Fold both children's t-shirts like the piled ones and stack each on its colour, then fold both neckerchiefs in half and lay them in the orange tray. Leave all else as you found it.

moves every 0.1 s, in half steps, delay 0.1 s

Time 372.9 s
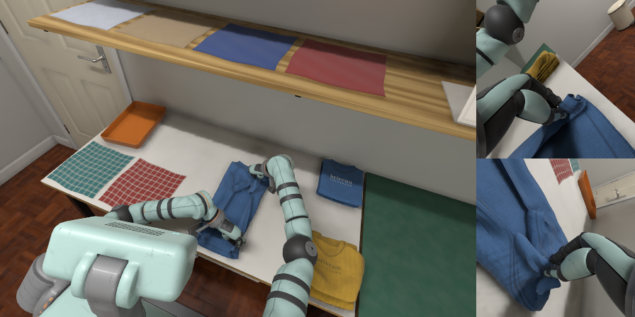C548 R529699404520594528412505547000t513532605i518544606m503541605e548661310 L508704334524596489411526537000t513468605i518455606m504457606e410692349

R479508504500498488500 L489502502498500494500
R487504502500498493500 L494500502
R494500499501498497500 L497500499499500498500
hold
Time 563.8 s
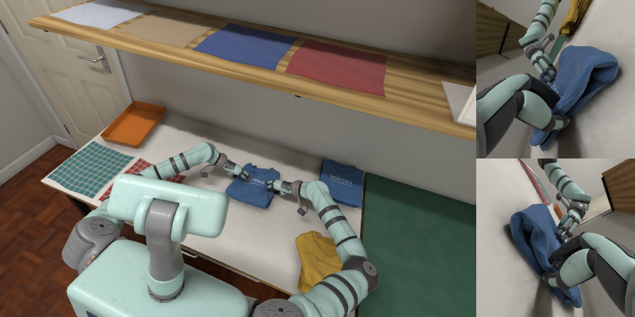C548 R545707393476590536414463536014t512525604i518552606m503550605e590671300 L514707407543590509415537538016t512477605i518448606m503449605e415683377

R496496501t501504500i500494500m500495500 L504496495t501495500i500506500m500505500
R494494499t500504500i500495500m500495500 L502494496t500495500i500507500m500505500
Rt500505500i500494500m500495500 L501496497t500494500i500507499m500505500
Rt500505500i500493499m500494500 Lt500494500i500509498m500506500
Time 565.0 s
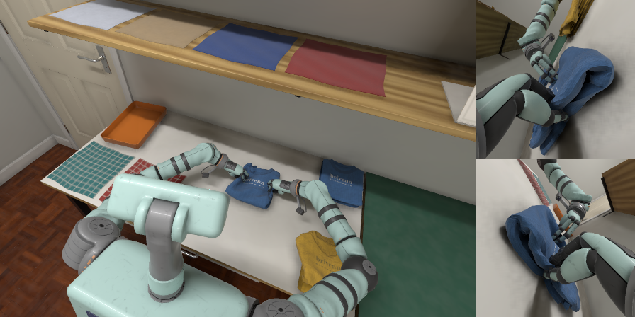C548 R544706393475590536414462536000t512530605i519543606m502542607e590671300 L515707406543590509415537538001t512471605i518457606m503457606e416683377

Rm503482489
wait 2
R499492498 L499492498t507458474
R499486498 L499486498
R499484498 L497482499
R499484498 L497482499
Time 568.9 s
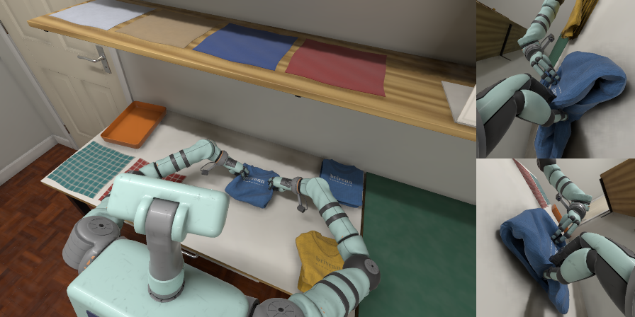C548 R544704393475590536414462535000t512530605i518543606m503542607e590670300 L515704406543590508416537539001t512471605i518457606m503457606e415681377

R499512498 L499514498
R499508498 L499506498
hold
hold
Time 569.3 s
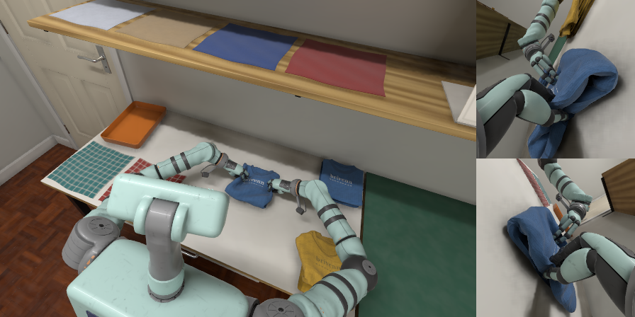C548 R544706393475590536414462535000t512530605i518543606m503542607e589671300 L515706406543590508416537539001t512471605i518457606m503457606e416682377

Rt507542474
R502496496t505537479i496476486m502487491
R504496495t502514493i499497497m501505498
R504498495t501488499i500521501m500523500
R505498497t501479500i500522500m501523500
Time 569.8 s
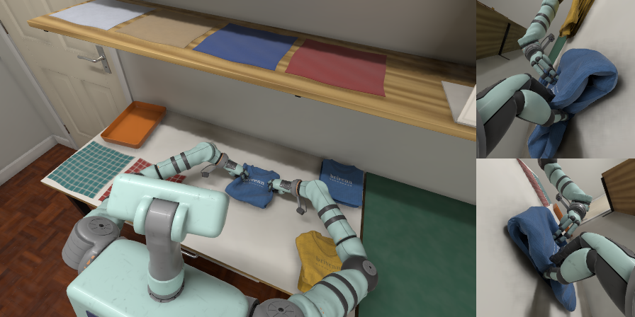C548 R544706393475590536414462536001t512531605i518544606m503544607e590671300 L515706406543590508416537539001t512471605i518457606m503457606e416682377

R505498497t500474500i499526498m501518498
R504500495t500486500i499514498m500510498
R504502495t500493500i499505500m500504499
R505502497t501494500
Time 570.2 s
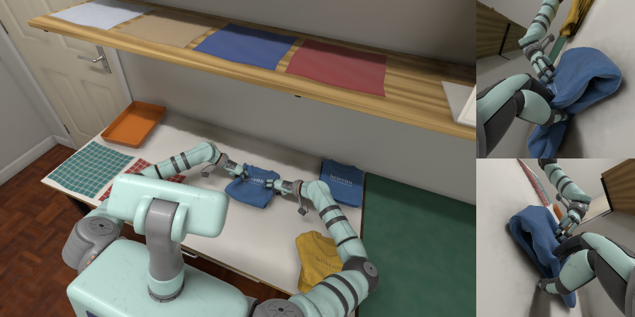C548 R546706392475590536414462536043t512513604i518570605m504568605e590671299 L515706406543590508416537539001t512471605i518457606m503457606e416682377

R505504497t501493500
R507504496t501492500
R507502496t501490501
R507502496t501489501
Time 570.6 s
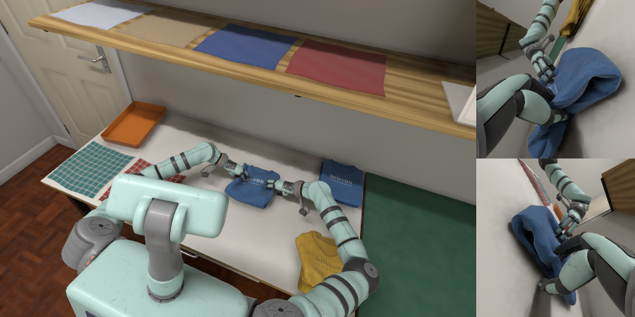C548 R547706392476590536414463536043t512514604i517570606m503569605e590671298 L515706406543590508416537539001t512471605i518457606m503457606e416682377

R507500496t501489501
R507500496t502488500
R505502497t502489500
R505502497t502489500
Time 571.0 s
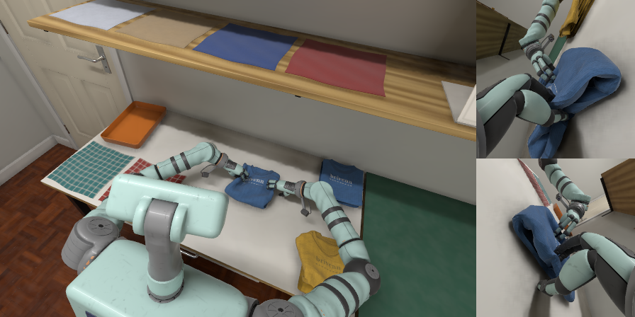C548 R548706391476590536414463536046t512511604i517570606m504569605e591671298 L515706406543590508416537539001t512471605i518457606m503457606e416682377

R504500495
R504502495t502490500
hold
hold
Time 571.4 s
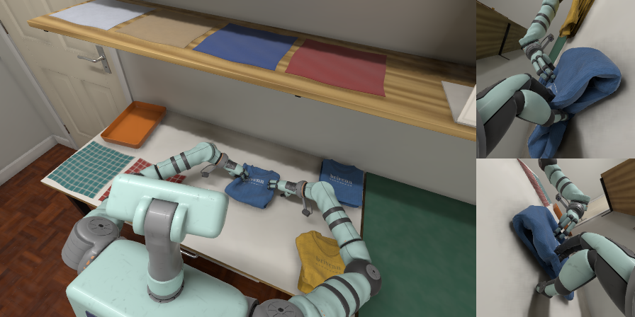C548 R549706391476590536414463536049t512508605i517570606m504569605e591671297 L515706406543590508416537539001t512471605i518457606m503457606e416682377

Rt503492500
Rt503493500
Re499498506
Re504482507
R499502498e505470508
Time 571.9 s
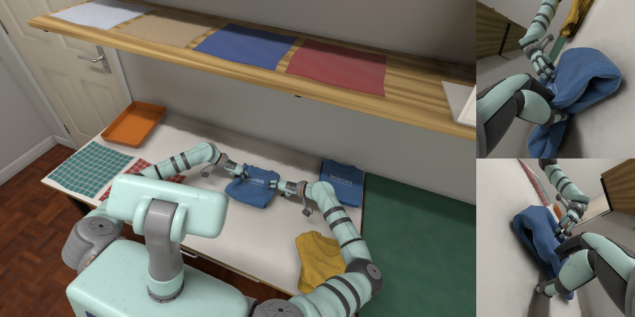C548 R549706391476590536414463536049t512508605i517570606m503569605e591670297 L515706406543590508416537539001t512471605i518457606m503457606e416682377

Rt503494499e504464509
Re502464511
R501504497e502472511 Li496529482
Rt503496500e498488508
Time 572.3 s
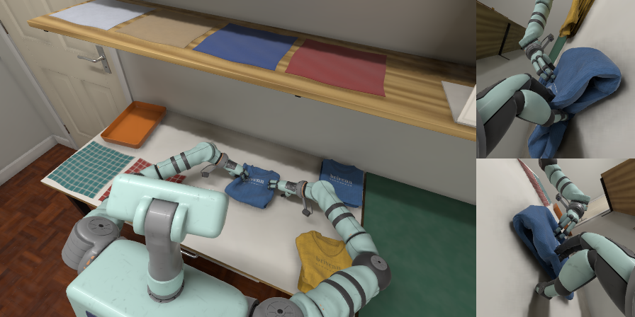C548 R549706391476590536414463536050t512507604i517570606m504569605e593660299 L515706406543590508416537539001t512471605i518457606m503457606e416682377

L499498498
hold
Rt503496500
Rt503496500
R499500498t503497501
R497496499
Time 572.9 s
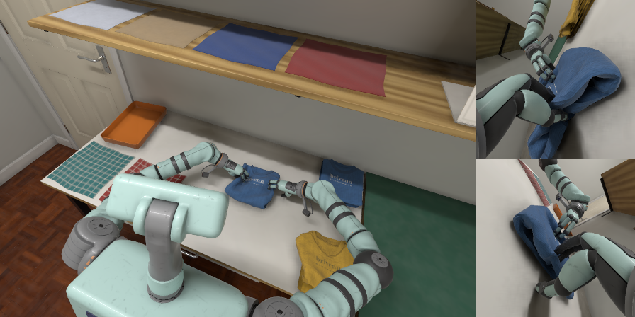C548 R549706391476590536414463535049t513508604i517570606m504569605e593659299 L515706406543590508416537539001t512471605i518457606m503457606e416682377

R496492498
R496488498t502498500e498512501
R494490499501500497500t500501500e496510505
R489496502496500491500t498503500e493498514
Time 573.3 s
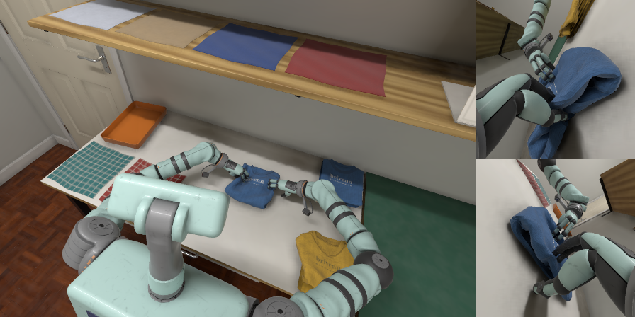C548 R549705391476590536414463536052t515505605i517570606m504569605e593659299 L515706406543590508415537539001t512471605i518457606m503457606e415682377

R486498504494500487500t498503500e490492518
R485502503495500484500e491492520
R489502502497500488500
R494506499t499501500
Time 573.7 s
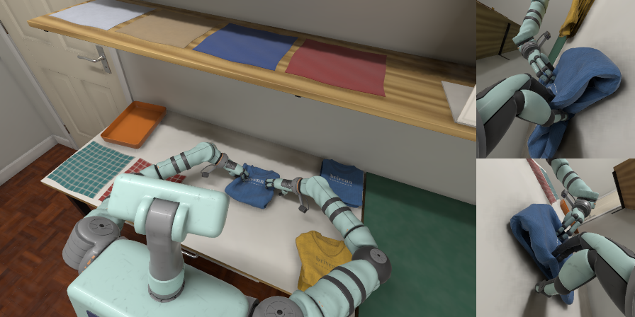C548 R546705392485593533411473537049t513508605i517570606m504569605e592658301 L515706406543590508416537539001t512471605i518457606m503457606e415682377

R498508497499500498500
R499508498
R499506498
hold
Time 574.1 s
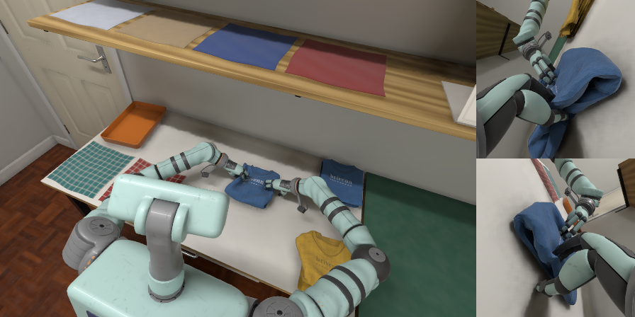C548 R546707392486594532411475537048t512509605i517570606m504569605e592658302 L515706406543590508416537539001t512471605i518457606m503457606e415682377

Rt501500499
hold
hold
hold
R496504501502500503500t501502501m500499500
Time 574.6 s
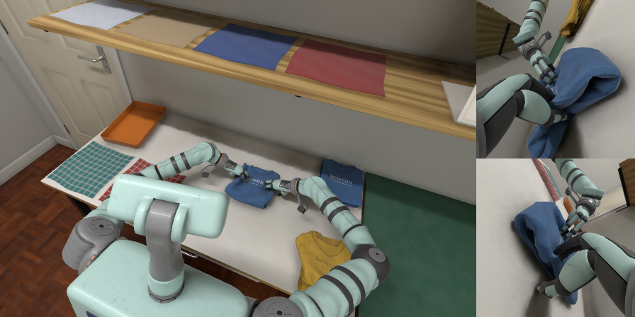C548 R546707392487594532411475537048t512509604i517570606m504569605e592658302 L515706406543590508416537539001t512471605i518457606m503457606e416682377

R494504502503500508500t501506501i501496500m500495500
R494504502504500509500t501506501
R494506502504500509500i500495499m500495500
R494506502504500509500t502504500i500495500m500495500
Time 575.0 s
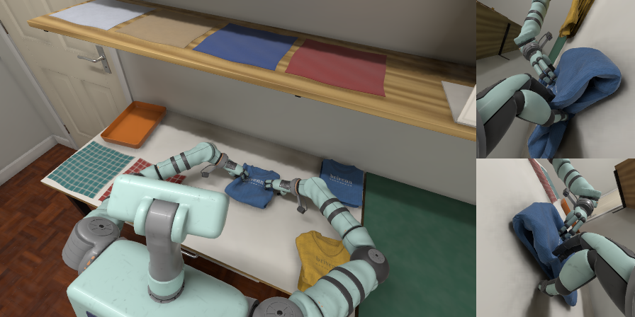C548 R546707392484593533412471537041t511513604i518567606m504565605e592659302 L515706406543590508416537539001t512471605i518457606m503457606e416682377

R494506502505500511500t502504500i500495500m500495500
R491506501506498513500t502504500i500495500m500495500
R491506501504498514500t502503500i500494500m500495500
R491504501505500516500t502503501i500495500m500495500e488544496
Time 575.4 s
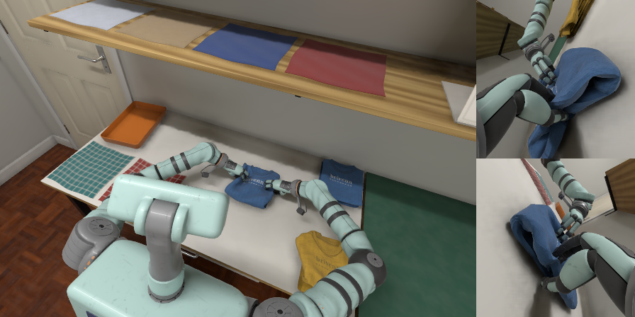C548 R545707393477590536414464535030t510518604i518561605m504560605e591663301 L515706406543590508416537539001t512471605i518457606m503457606e416682377

R494504502506500517500t502502501i500495500m500495500e487548494
R494504502506500513500t502502501i500494500m500495500
R493502500t502503501i500495500m500495500e491526501
R493500500t502503501i500494500m500495500e491520504
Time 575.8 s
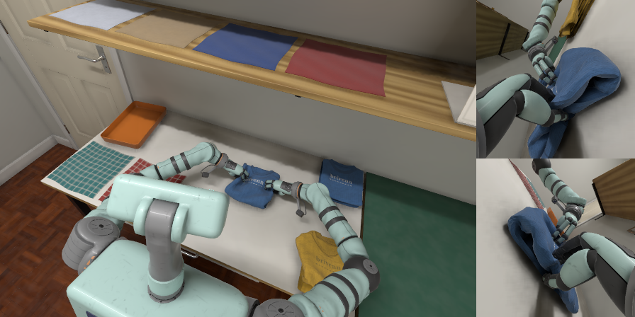C548 R543707393468586540418454534016t511525604i518554606m504553605e590671299 L515706406543590508415537539001t512471605i518457606m503457606e416682377

R493498500t502504500i500494500m500495500e492514505
R494496502t501505500i500494500m500495500
R494496502t501505500i500493500m500495500
Rt500505500i500493499m500494500
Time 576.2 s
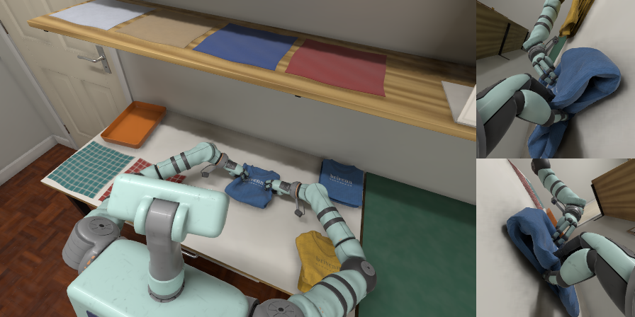C548 R542707394467586540418453533008t512528605i518548606m504548606e589673300 L515706406543590508416537539001t512471605i518457606m503457606e416682377

Rt500506500i500492498m500494500
Rt500507499i500492497m500493499
Rt501510497i499493498m500495498
Rt503527489i497483492m501490494
